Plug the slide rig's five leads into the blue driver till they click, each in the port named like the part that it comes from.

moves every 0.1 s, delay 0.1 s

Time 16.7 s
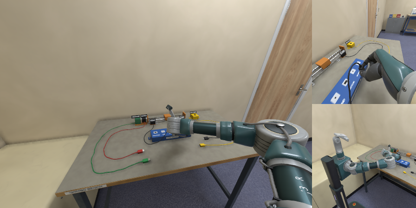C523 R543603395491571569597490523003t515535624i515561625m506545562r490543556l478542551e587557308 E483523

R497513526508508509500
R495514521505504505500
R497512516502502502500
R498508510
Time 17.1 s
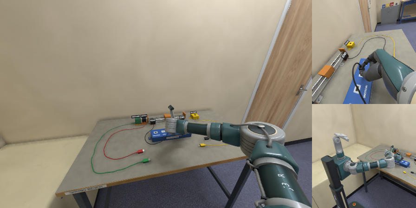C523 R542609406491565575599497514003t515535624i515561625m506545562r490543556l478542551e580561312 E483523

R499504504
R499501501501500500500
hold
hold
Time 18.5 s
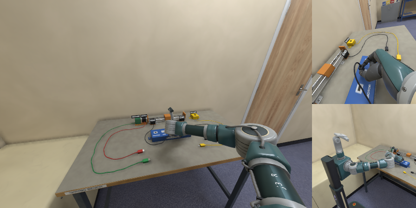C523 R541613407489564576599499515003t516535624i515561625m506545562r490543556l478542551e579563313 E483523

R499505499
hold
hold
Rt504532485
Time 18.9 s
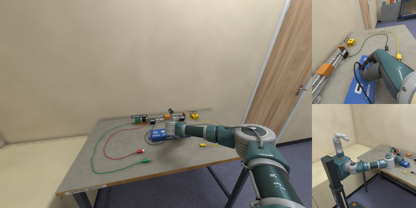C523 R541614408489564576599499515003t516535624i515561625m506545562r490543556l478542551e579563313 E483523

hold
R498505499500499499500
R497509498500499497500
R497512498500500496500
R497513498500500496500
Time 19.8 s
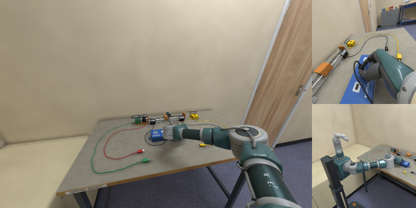C523 R541617408495563578599491514003t519535624i516561625m506545562r490543556l478542551e576566316 E483523

hold
hold
R498503500497499503500
R499496500497499505500
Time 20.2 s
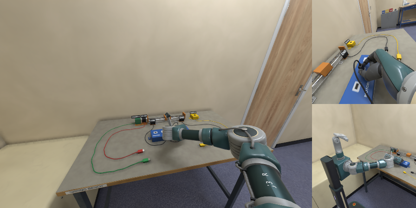C523 R541618408496562578598489514002t520536624i516562625m506545562r490543556l478542551e576566316 E483523

R498495500498499504500
Rt501525489i505474489
Rt501509497i501491497
Rt501500500i500501500
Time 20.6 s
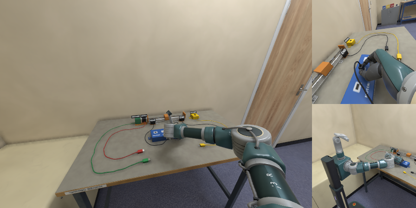C523 R541617407492565576599495515003t517536624i515562625m506545562r490543556l478542551e577564314 E483523

R498497499t501498500
Rt501497500i500500499
Rt501497500i500500499
Rt500494500i500503499m500500502r500499501l500499501
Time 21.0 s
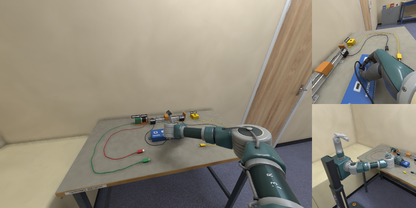C523 R541616407492564576599495515007t518533624i515566626m506545562r490543556l478542551e578564314 E483523

Rt498494500r500499502l501497503
Rt498494500i501503500m500499507r500498506l500499503
R500497496t498496501i500501501m500500506r500499504l501499505
R501493494i500499501m500500506r500499506l501499504
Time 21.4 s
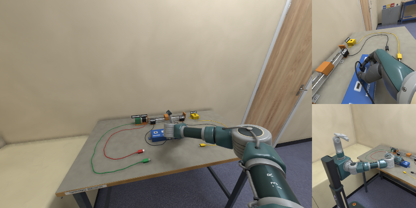C523 R541616407491564576599495515015t516527624i515569625m507544567r490541560l478540554e578564314 E483523

R501488490m500499505r500499505l500500502
R500485486t499500500r500498503l500500502
R496482483499498497500m500500502r500500502
R491482481497495494500m500500501r500500501l501499503e505486496
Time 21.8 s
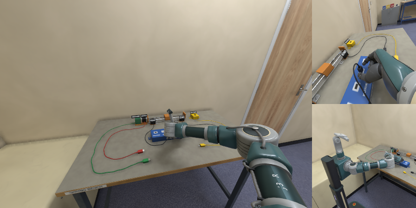C523 R541611403492564576599495516016t515525625i515568626m507543573r490540565l478540557e582561312 E483523

R484485480494491490500l501500501e500487499
R477487479491488486500l501500501e496487501
R471489479489486482500
R467490479488484480500
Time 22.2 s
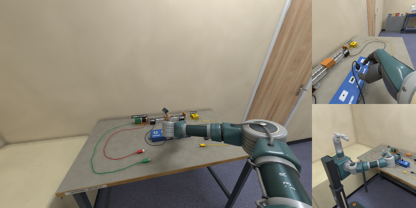C523 R533605394493573568593481531016t515525625i515568626m507543574r490540566l479539559e580555312 E483523

R465492479488483480500
R465492479487483480500
R465492479487483480500
R465493479488482480500
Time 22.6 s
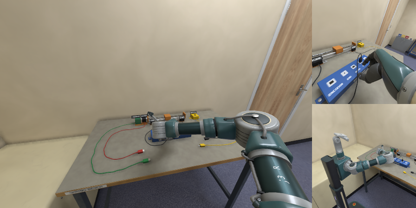C523 R519602385502585552573464557016t515525625i515568626m507543574r490540566l479539559e572549315 E483523

R464496480488482480500
R463498482487483480500
R462501484487483480500
R461503485487483480500
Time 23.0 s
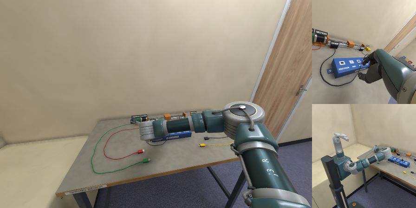C523 R506601378515591539547459578016t515525625i515568626m507543574r490540566l479539559e564544317 E483523

R461505486486483480500
R460506487486482481500
R460507487487482481500
R461508487487483481500
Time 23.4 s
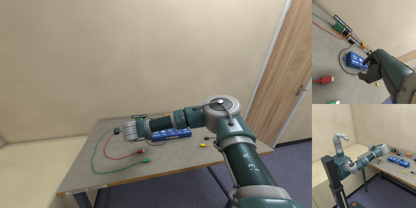C523 R488604371536590525509470595016t515525625i515568626m507543574r490540566l479539559e544540319 E483523

R465511488487483481500
R471514489488484483500
R480517492490486485500
R487517495491489488500
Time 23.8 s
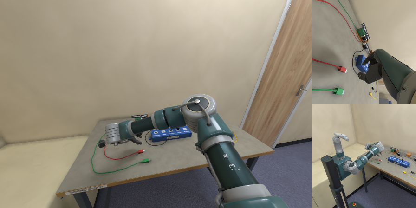C523 R476609367554582520480489597016t515525625i515568626m507543574r490540566l479539559e531541319 E483523

R494514497494492492500
R498511498497495495500
R500506499
R500501499500499499500
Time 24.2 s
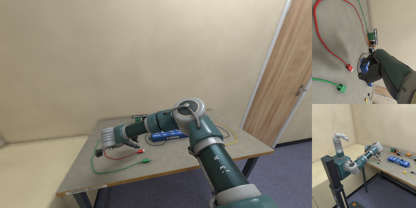C523 R474614366561577520470499595016t515525625i515568626m507543574r490540566l479539559e528543320 E483523

hold
R499499499500500500500
hold
hold
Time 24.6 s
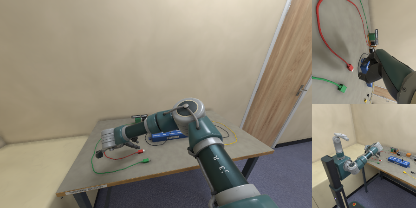C523 R474615366561576520469500595016t515525625i515568626m507543574r490540566l479539559e527543320 E483523

hold
R500504499
R501510499e501512503
R502518499e503520505
R503523500e502521505
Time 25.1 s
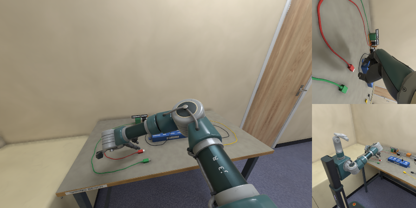C523 R474617366561577520469500595016t515525625i515568626m507543574r490540566l479539559e528547321 E483523

R502522500
R501519500
R501514499
R501508499
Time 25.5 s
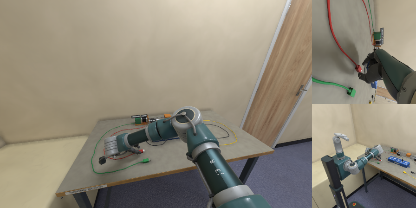C523 R475627367561577520469500595016t515525625i515568626m507543574r490540566l479539559e528553322 E483523

hold
R500501499
hold
hold
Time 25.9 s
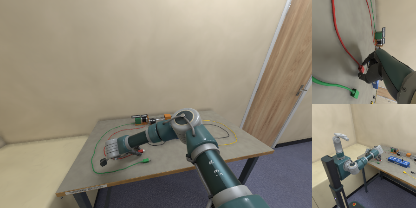C523 R475628367561576520469500595016t515525625i515568626m507543574r490540566l479539559e528553322 E483523

Rt500503500i500495500
Rt500506500i500493500
Ri500493500
Rt500505500i501493500
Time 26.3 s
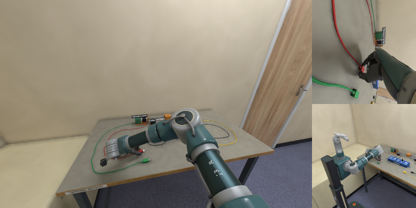C523 R475628367561577520469500595008t515530625i515562626m507543574r490540566l479539559e528553322 E483523

Rt500505500i501493500
Rt500506498i501491497
Rt502519493i504479491m500500498r500500498l500500498
Rt503532486i506469484m500500497r500500497
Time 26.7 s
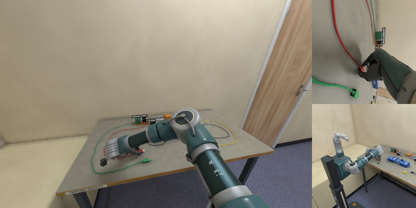C523 R475628367561577520469500595006t515530625i516559626m507543574r490540566l479539559e528553322 E483523

Rt504535483i506468482m500500497l501500497
Rt505535484i505467482m500500497r500500497
Rm500500497r500500497l501500498
Rm500500497r500500497l500500498
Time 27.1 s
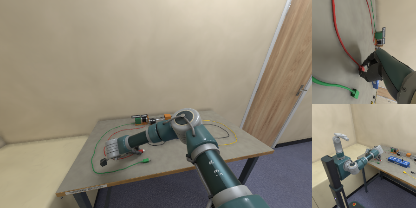C523 R475628367561577520469500595004t514532624i516558626m507544569r490540562l479539556e528553322 E483523

Rm500500497r500500497l500500498
R499498498
R500495498501501501500t506534484m500500497r500501497l500501498
R500490499502502502500
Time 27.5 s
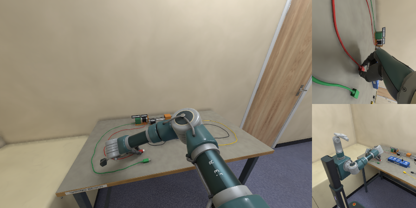C523 R475628366561577520470500595004t514532624i516558626m507544566r490540559l479540553e528553322 E483523

R502485500503504504500
R505480500504506507500m500501498r500501499l500501499
R510476502506510510500
R516474503508513513500
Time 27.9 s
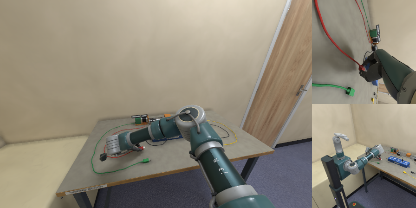C523 R478620367555581519479491597002t514534623i517557625m507545563r490541557l478541552e533549322 E483523

R523476504510515516500t507532485r499501499l500501499
R529478505512517518500
R533481507512519520500
R535482507513520521500
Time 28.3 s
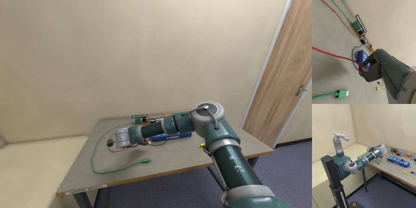C523 R489611370536590522508473596002t516534624i516557625m507545563r490542556l478542551e547546321 E483523

R536484507513521521500
R536486507513521520500
R536488509513520520500
R536490509513520521500
